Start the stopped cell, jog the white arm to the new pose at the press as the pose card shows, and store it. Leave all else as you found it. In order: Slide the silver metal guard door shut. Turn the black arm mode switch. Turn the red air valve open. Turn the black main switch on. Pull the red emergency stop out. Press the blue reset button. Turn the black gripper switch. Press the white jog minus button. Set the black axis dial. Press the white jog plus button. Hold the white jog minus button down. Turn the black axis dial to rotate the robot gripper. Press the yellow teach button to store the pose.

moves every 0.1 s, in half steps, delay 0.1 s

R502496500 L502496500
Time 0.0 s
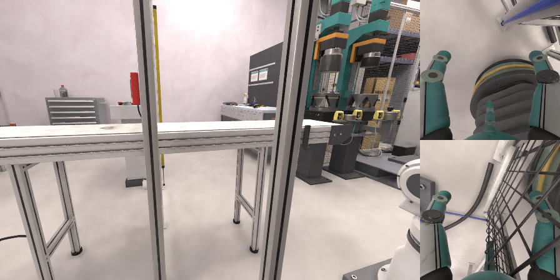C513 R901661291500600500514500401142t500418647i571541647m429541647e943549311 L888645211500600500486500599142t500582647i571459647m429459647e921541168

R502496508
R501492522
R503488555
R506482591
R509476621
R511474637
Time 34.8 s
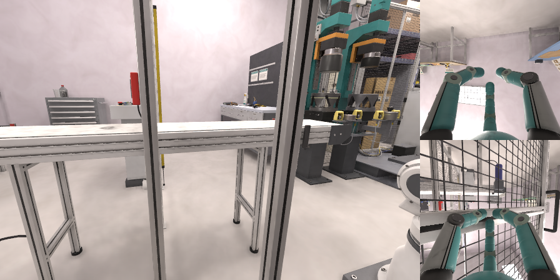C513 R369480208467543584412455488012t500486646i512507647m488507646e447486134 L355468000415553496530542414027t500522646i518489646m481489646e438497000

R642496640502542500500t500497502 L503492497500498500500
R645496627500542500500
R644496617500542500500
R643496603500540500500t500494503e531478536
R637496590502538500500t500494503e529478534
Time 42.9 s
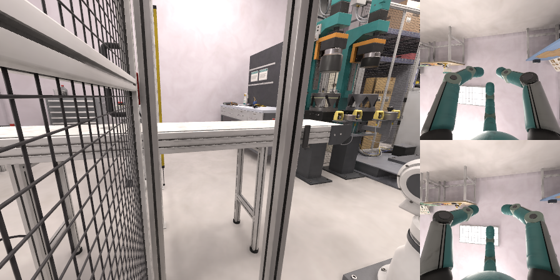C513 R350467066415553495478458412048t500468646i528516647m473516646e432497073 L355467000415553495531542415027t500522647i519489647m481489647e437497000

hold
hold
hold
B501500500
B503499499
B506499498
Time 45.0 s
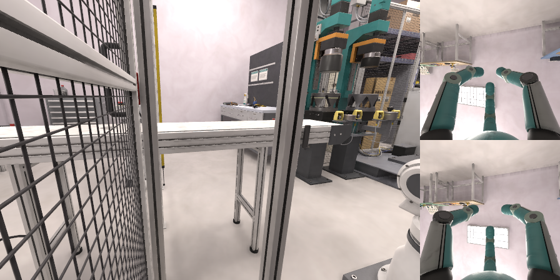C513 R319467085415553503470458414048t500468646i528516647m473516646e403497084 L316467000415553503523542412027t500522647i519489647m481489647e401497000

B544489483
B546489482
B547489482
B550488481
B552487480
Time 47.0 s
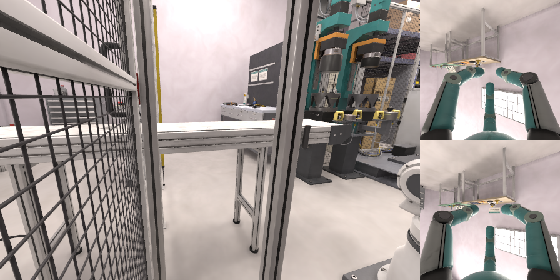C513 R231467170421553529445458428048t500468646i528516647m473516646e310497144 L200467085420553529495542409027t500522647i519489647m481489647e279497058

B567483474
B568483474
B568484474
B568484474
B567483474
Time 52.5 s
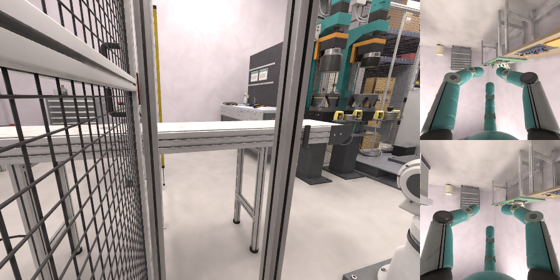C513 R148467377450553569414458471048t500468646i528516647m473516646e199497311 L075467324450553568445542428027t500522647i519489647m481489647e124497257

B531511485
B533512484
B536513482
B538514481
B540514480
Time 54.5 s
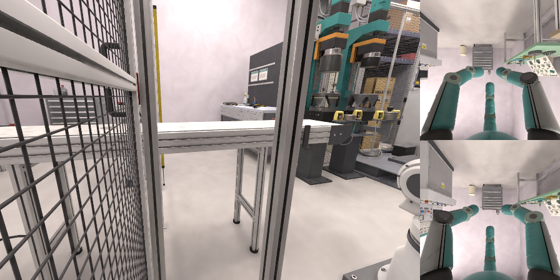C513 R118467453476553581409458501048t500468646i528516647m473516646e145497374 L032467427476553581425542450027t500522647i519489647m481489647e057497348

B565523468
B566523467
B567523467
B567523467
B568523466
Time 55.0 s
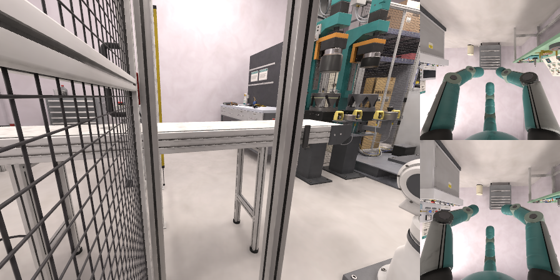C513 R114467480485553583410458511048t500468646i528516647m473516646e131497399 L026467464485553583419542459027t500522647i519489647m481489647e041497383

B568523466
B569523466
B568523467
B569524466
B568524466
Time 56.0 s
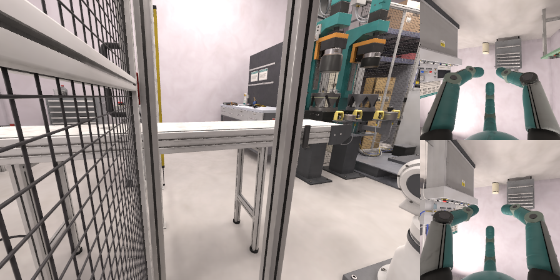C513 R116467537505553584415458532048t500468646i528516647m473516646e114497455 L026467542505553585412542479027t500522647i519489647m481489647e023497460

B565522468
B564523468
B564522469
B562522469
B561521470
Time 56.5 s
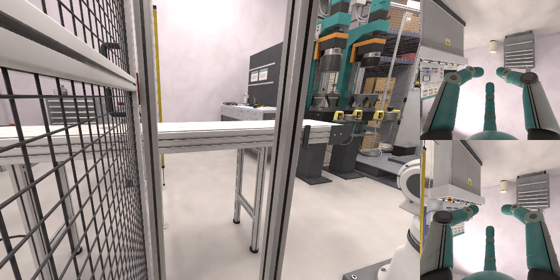C513 R122467564514553583419458541048t500468646i528516647m473516646e111497482 L033467579514553584410542488027t500522647i519489647m481489647e020497497

B559521471
B558520472
B557520472
B556519472
B554519473
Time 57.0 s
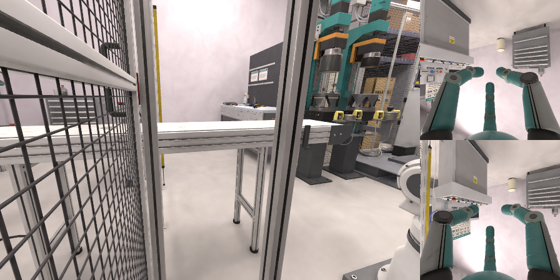C513 R129467587523553582423458549048t500468646i528516647m473516646e110497506 L042467611522553582409542497027t500522647i519489647m481489647e021497530

B551518475
B549517476
B548517476
B546516477
B544516478
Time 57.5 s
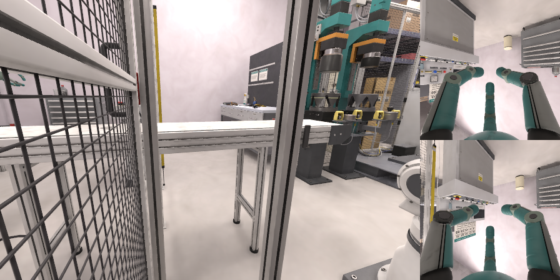C513 R136467604529553580427458554048t500468646i528516647m473516646e111497524 L052467635529553580409542504027t500522647i519489647m481489647e024497554

B542515480
B540514480
B537513482
B534512483
B532512484
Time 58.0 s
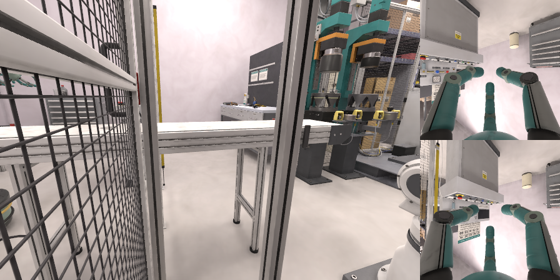C513 R145467621535553577432458560048t500468646i528516647m473516646e113497544 L063467657534553577410542511027t500522647i519489647m481489647e030497581

B530511485
B528510486
B525509488
B522508489
B519507490
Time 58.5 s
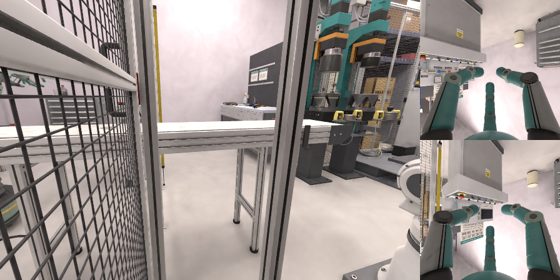C513 R151467631538553575435458563048t500468646i528516647m473516646e116497555 L070467671538553576411542515027t500522647i519489647m481489647e034497596

B517506491
B515506493
B512505494
B509503495
B506502497
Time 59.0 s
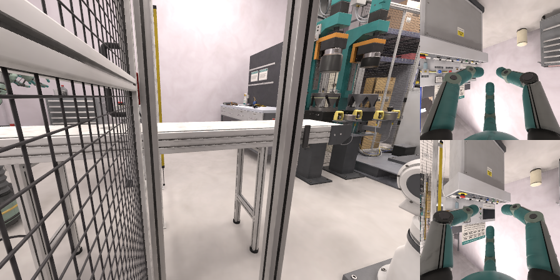C513 R154467635540553574436458564048t500468646i528516647m473516646e117497561 L074467678540553575411542518027t500522647i519489647m481489647e036497604

hold
hold
hold
B501501500
B503502498
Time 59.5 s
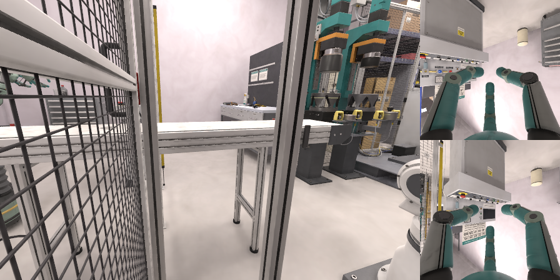C513 R154467636540553575436458564048t500468646i528516647m473516646e117497562 L075467678540553575411542518027t500522647i519489647m481489647e037497605

B507505496
B511508494
B516511492
B520514489
B524517486
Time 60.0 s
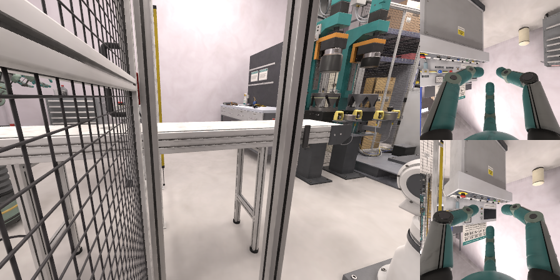C513 R156467641542553574438458566048t500468646i528516647m473516646e117497568 L077467685542553574411542520027t500522647i519489647m481489647e037497613

B527520484
B531522483
B535524481
B539527479
B542529477
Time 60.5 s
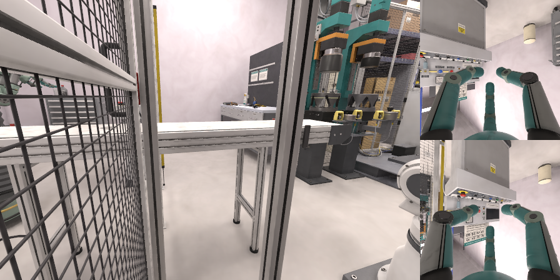C513 R159467653546553571442458570048t500468646i528516647m473516646e116497583 L084466703546553571413542525027t500522647i519489647m481489647e039497633

B545532475
B548534473
B552536471
B554537470
B557538469
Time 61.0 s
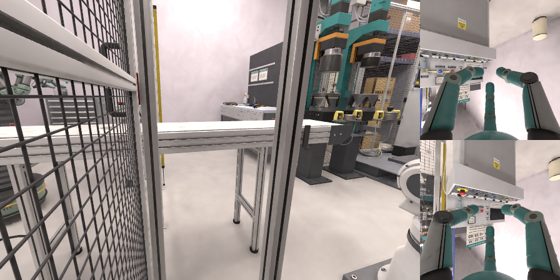C513 R166467671552553567448458574048t500468646i528516647m473516646e117497602 L095467726552553567415542533027t500522647i519489647m481489647e044497657

B559540468
B561542467
B562543466
B564543465
B566544464
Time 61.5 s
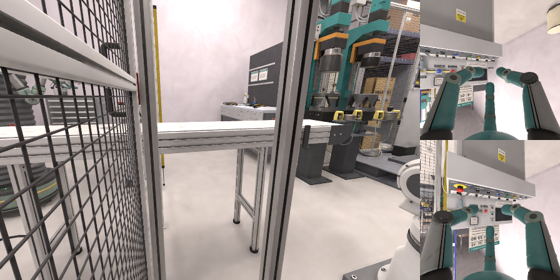C513 R178467696560553560458458580048t500468646i528516647m473516646e122497636 L115467760560553560420542543027t500522647i519489647m481489647e057497701

B566545463
B567546463
B567546463
B568546463
B567546463
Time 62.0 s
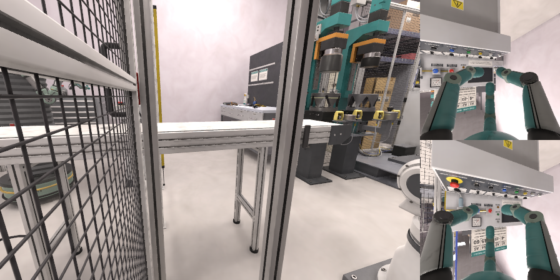C513 R194467719567553551469458585048t500468646i528516647m473516646e130497667 L139467790567553551426542553027t500522647i519489647m481489647e074497739

B567545463
B567545464
B566544464
B564544465
B562543465
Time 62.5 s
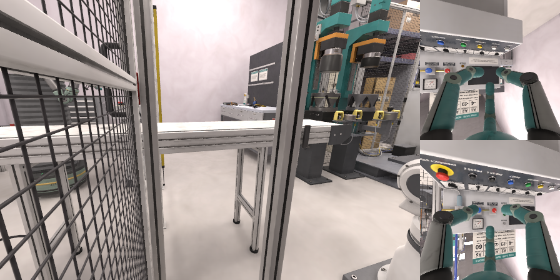C513 R213467740573553542480458588048t500468646i528516647m473516646e142497696 L167467818573553543434542562027t500522647i519489647m481489647e096497775

B561542467
B559540468
B557539469
B555537470
B552536471
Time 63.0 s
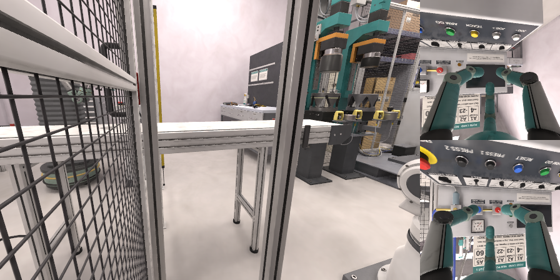C513 R231467756578553534490458590048t500468646i528516647m473516646e156497720 L195467838578553534441542569027t500522647i519489647m481489647e119497804

B549534473
B545532474
B542529477
B539527479
B536525481
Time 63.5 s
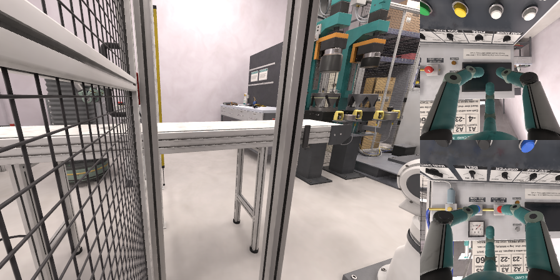C513 R245467766580553528497458591048t500468646i528516647m473516646e166497735 L215467851580553528446542573027t500522647i519489647m481489647e135497821

B532522482
B528520484
B524517486
B520514489
B516511491
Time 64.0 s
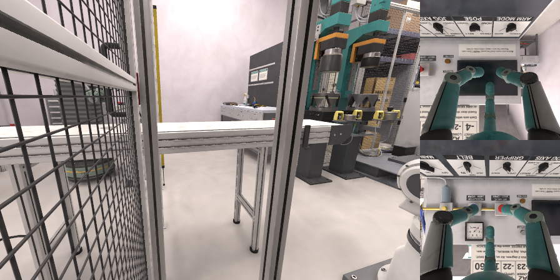C513 R256467773582553523502458591048t500468646i528516647m473516646e177497748 L232467860581553523451542576027t500522647i519489647m481489647e152497836

B512509494
B507506496
hold
hold
hold
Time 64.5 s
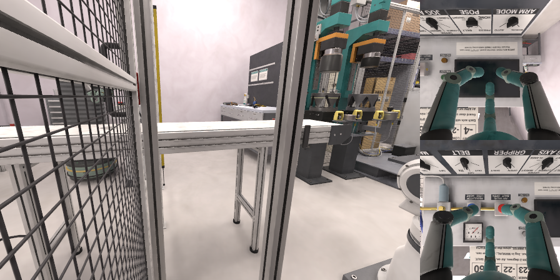C513 R258467775582553522503458591048t500468646i528516647m473516646e179497751 L235467862582553522452542577027t500522647i519489647m481489647e155497839

hold
hold
hold
hold
hold
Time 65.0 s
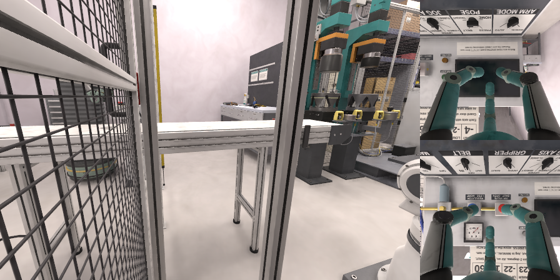C513 R258467774582553522503458591048t500468646i528516647m473516646e179497750 L235467861582553522452542577027t500522647i519489647m481489647e155497839

hold
hold
hold
hold
R503500503499500496500 L501502506503508505500
R509502510498498490500 L505510513506518515500
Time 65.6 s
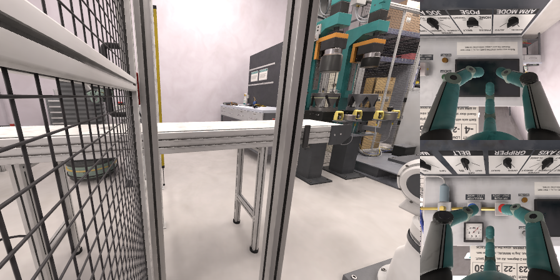C513 R258467774582553522503458591048t500468646i528516647m473516646e179497750 L235467861582553522452542577027t500522647i519489647m481489647e155497839

R519506520498498482500 L514524525512536532500
R528510530496496474500 L521536536517550545500
R530512532497496470500 L524538539520556547500
R528512530495494472500 L522534538517554545500
R525510527496496474500 L518530533516548539500
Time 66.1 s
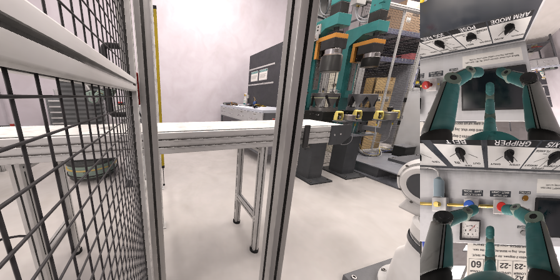C513 R263468779588543522497460592048t500468646i528516647m473516646e178499738 L238473866572569508466525590028t500522647i519489647m481489647e165491845

R523508525496496476500 L519524528515546537500e540462579
R528510530497496470500 L525532533519556545500e515450661
R536514536495494464500 L531544544524568556500e508422723
R544518547494492458500 L532558556527580569500e518388722
R549520550493492454500 L532566562529584575500e539366676
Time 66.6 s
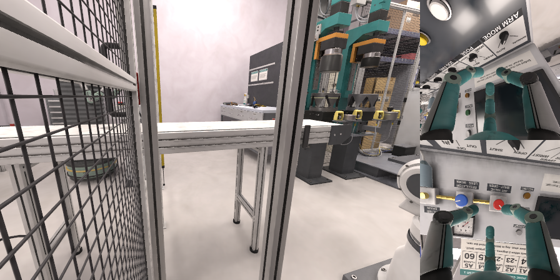C513 R269470784594527523487464592048t500468646i528516647m473516646e178499730 L243480872549587496497507600028t500522647i519489647m481489647e170480872

R551520549493492456500 L529568559526580574500e556368612
R552516545494492460500 L527568551524572564500e567386554
R550512537494494468500 L520568538518556549500e557424513
R550508529497496478500 L513566526513540534500e539458492
R547502521 L506562515e520488483
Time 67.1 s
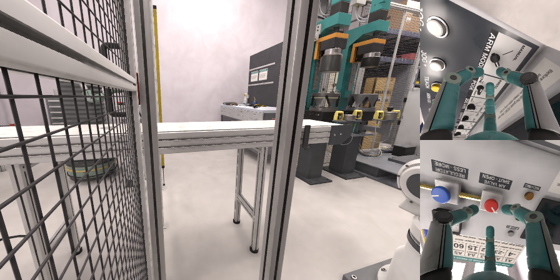C513 R280473793596503526476473593048t500468646i528516647m473516646e181498729 L248494882505600498543500590028t500522647i519489647m481489647e180461886

R543498516 L501558506
R536496512 L499548502502504501500
R529496507 L498538499
R519498503 L497524497
hold
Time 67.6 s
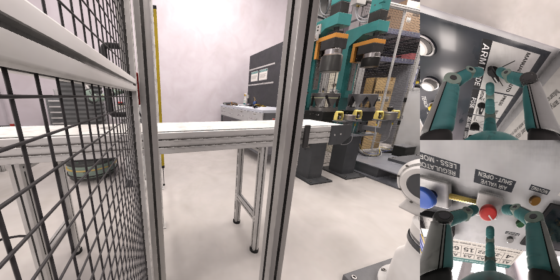C513 R288474796596500527474474593048t500468646i528516647m473516646e185496731 L249505883499600500549501587028t500522647i519489647m481489647e180463883

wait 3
L496496499
hold
hold
L495494497
hold
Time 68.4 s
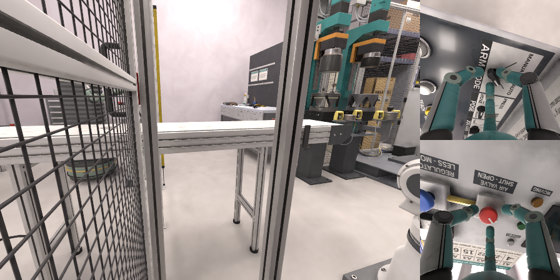C513 R289474796596500527474474593048t500468646i528516647m473516646e186495732 L249506883500600500549500587028t500522647i519489647m481489647e180463883

hold
hold
Rt500502500i497498500m502499500 Lt500497500i498501500m502501500
Rt500505500i495497500m504498500 Lt500494500i496502500m504502500
hold
Rt500505500i495497500m504498500 Lt500498499i498501499m502501499
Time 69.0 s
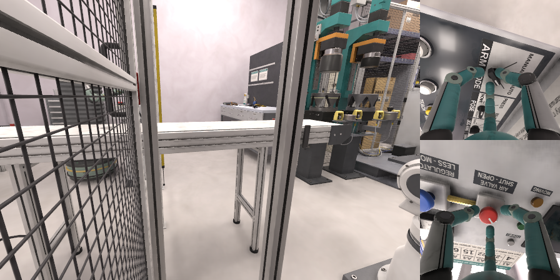C513 R289474797596500527474474593040t500472646i524514647m475514646e186495732 L249506883500600500549500587021t500518647i516491647m484491647e180463883

Rt500505500i496498500m504498500 Lt500493496i492505495m508505495
Rt500502500i497498500m504498500 Lt500488493i486508491m514508491
Rt500504498i494496497m505497498 Lt500485492i484510490m516509490
Rt500511495i486492493m513492494 Lt500481489i483511488m517510488
Rt500515493i483490490m516490491 L497494495t500481489i488510491m512510491
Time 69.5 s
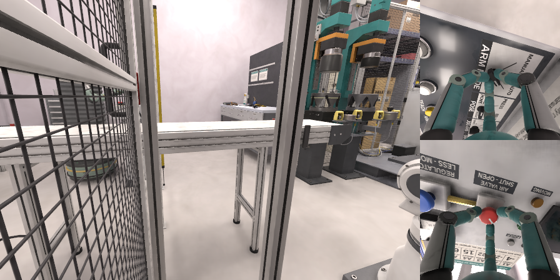C513 R289474796596500527474474593029t500475646i518510645m481511645e186495731 L249506883500600500549500587006t500516645i507494641m494494641e180463883

R498494500513498503500 L499494494500486500500t500480489m511510492
R500494498529498507500t500516493i483490490m516490491 L503492495500468500500i489510492m510510493
R501494498557498515500t500517493i482490490m517490490 L505492495500438500500
R501494498584500523500t500517492i481490489m517489490 L505492495500408498500
R500494500606500529500 L505492495500384498500t500482491i489510493m507511494
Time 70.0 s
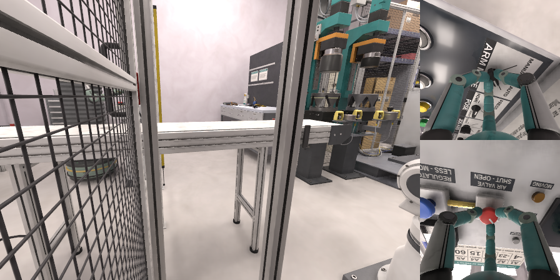C513 R289474796596500528476453585027t500476645i518509645m483511644e183497735 L249506883499600500527500596006t500516645i508495642m496494641e181463883

R500494500618500535500 L505492497500372498500t500483492i490509493m504512495e512496489
R500496500624500535500 L504492499500366500500t500484492m503512495
R500496500626500535500t500518492i480489489m517488490 L504494501500364500500t500485492i492508494m502511496
R500496500626500535500m517488489e471500565 L503494503500362500500t500487493i494507496m500510497
R500496500622500536500e485498541 L503494503500364500500t500488494i496506497m498510499
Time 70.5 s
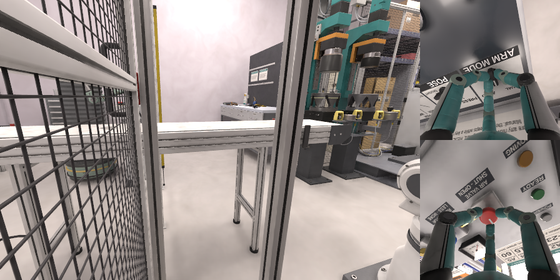C513 R289474796596500527491406533027t500476645i517510645m483511644e175499747 L250506882500600500454500589006t500516646i508495642m495494642e181463882

R500498500607500531500e499498515 L501494506500382500500i497506498m497509499
R500498500586500524500e505498503 L499494506500406500500t500489494i498505498m496509499
R500498500557500515500 L498494507502438500500t500489495i499505498m495509499
L497494505502464500500t500490495m495509500
Lt500489495i500506499m496508500
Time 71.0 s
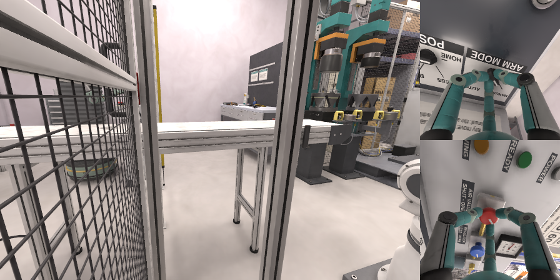C513 R289474796596500527507404473027t500476645i517510645m482511644e173499752 L251506882500600499409500542007t500516646i508494643m493493642e182463881

Lt500487494
Lt500489494
Lt500490495i500505499m495508500
Ri481489489m517486490 Lt500491495i501505499m494507500
R494496501t500511496i488493494m510491495 L495492505t500495497i501503499m497502500
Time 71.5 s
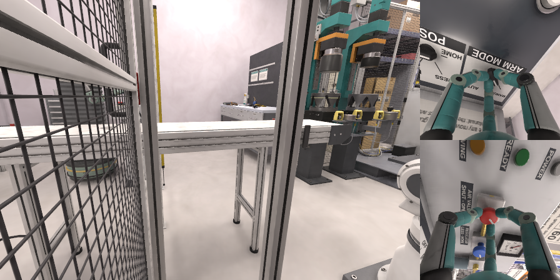C513 R289474796596500527508405470027t500476645i517510645m483512644e173499752 L251506882500600500408500538008t500516646i508494643m494493643e182463881

R485496498t500502499i498499499m502498499 L496482507t500499500i500501500m499501500
R468498494t500499500i501501500m499501500 L496468507t500501500i501499500m499500500
R443498485t500498500i501501500m499501500 L495446505t500502500i502499500m498500500
R423498474494496499500t500499500 L490432502501502498500t500504500i503499500m496499501e506468525
R421500456484484500500i504502500m498501500 L484430496502506493500i504498501m495498501e493470539
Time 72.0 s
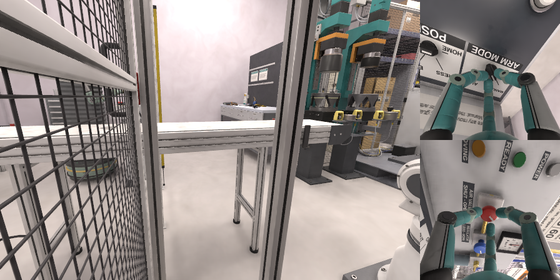C513 R283474795596500528508405471030t500474645i518511645m481512645e167501750 L251500884500600500407500538012t500518646i510493643m492492643e182460883

R435506438469470499500t500499501i505503501m496501501 L476440494505510486500i506497502m493498502e476478553
R458514420452452497500t500498501e552480261 L466462488505516480500t500502500i506497502m493498502e456500556
R477520409437440497500m496501502e583438226 L459478483506520476500i505498502m494499502
R491522403427430497500i502501501e601392218 L453492483507524471500m495499502
R498520402423426498500e614346227 L451496483509526469500i502499501
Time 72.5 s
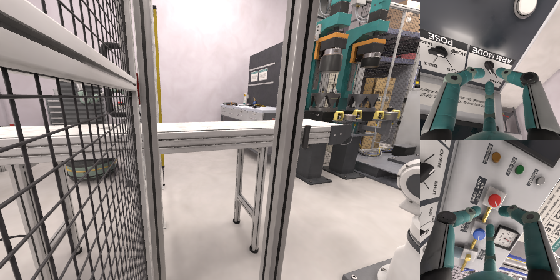C513 R274477782585510552511401502038t500473646i523513646m477514646e174497710 L246493882513599503412510547025t500522646i517490646m483490646e174461893

R503516404425426498500e617308257 L449496486509524469500i502499501
R509516409430430499500e613284297 L452496487509524471500
R513514412434436498500 L456498488508522473500
R519512411437442497500 L459498492508520475500
R524512412437444497500 L459498492508520475500
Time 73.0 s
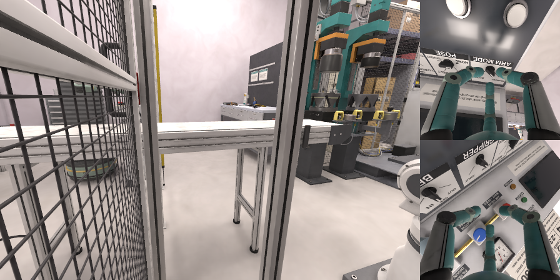C513 R275481768556539573497413549039t500473646i524514646m476514647e194461673 L238493879532594505424523561027t500522646i519489647m482489646e160471896

R525510416439444496500 L459498492508520475500
R525508420435438497500 L456498490508522473500
R529510419427428497500 L452500489509524469500
R534514413419418497500 L446500489510528465500
R542516411413410497500 L441500488511530462500e386552489
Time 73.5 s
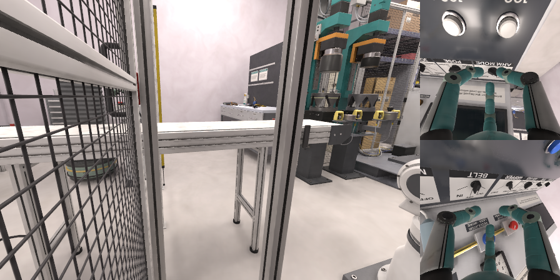C513 R280486751528570566469441575039t500473646i524514646m476514647e205444672 L231493877550587504439532572027t500522646i519489647m482489646e146479897

R548518410409408498500 L439498488513532460500e377548487
R554520410406408496500 L439498486513532460500
R556522416408412496500 L441500488513530462500
R553528423415420496500 L446504489512526464500
R546536437427434497500 L454508491509522471500
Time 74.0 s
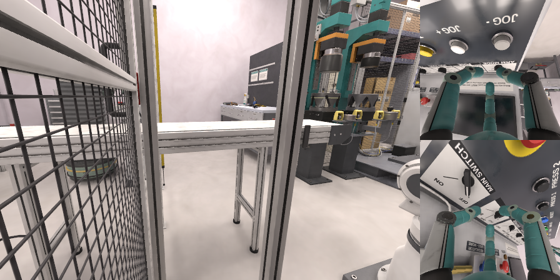C513 R289492734502597525425485565039t500473646i524514646m476514647e223435691 L221493875570572499463538585027t500522646i519489647m482489646e122486895

R534546455446452499500 L468516494507516478500
R520554472465470498500 L479520497505510486500
R509556485 L489524499
R502554493 L493524498
R500544498 L498520499e491510482
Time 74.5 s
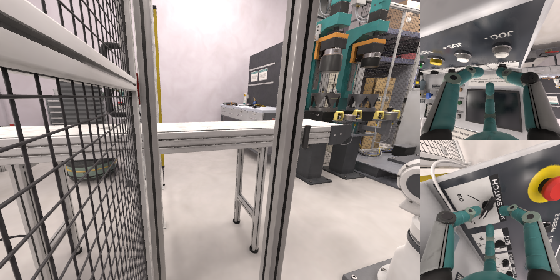C513 R294501727499600501413499548039t500473646i524514646m476514647e228437702 L217497874576565495473538589027t500522646i519489647m482489646e110488892

R498530500 L498514499e497508486
R496516501 Le500506490
R496506501
hold
hold
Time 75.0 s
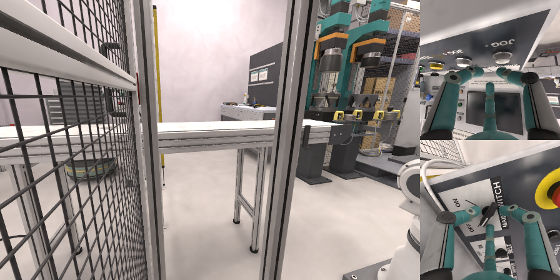C513 R294506727500600500412500548039t500473646i524514646m476514647e227439704 L217499874576564495473538589027t500522646i519489647m482489646e108489890

hold
hold
L498498500
R496496501 L500498500
hold
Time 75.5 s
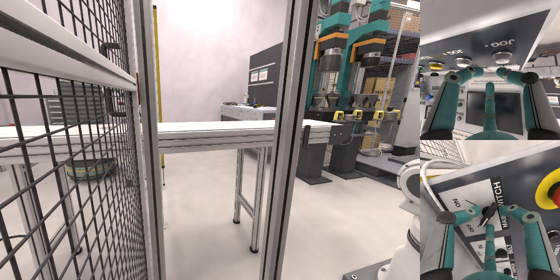C513 R294506727500600500413500548039t500473646i524514646m476514647e227439704 L217499874576564495473538589027t500522646i519489647m482489646e109489890

hold
R496498501
L498498500
hold
R496496501
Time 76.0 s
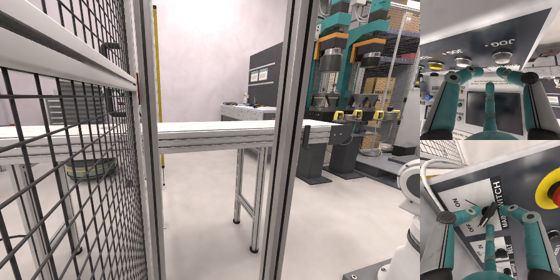C513 R294506727500600500413500548039t500473646i524514646m476514647e227439704 L217499874576564495473538589027t500522646i519489647m482489646e109489890

Lt500503500i502499500m489494500
Lm483490504
Li502499500m482489504
Lm482489502
Lm481489500
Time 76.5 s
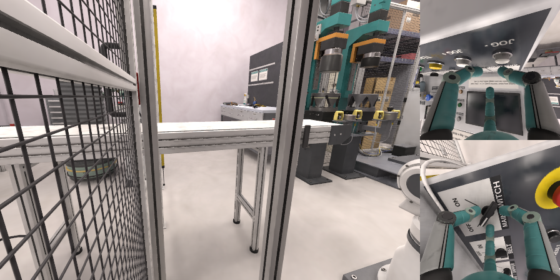C513 R294506727500600500413500548039t500473646i524514646m476514647e227439703 L217499874576564495473538589045t500525646i521488647m464479650e109489890

Lm481489499
Lm481489498
Lm481489496
Lm481489494
Lm482490493
